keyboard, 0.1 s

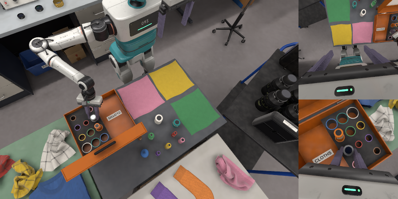R -301 940 268, -6 91 -42, -99 0 13, 39. L 127 510 563, 0 100 0, -81 0 -58, 128. Base. Camera 1849, 4 92 39, 100 -5 0

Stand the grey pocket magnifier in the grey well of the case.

R> x4
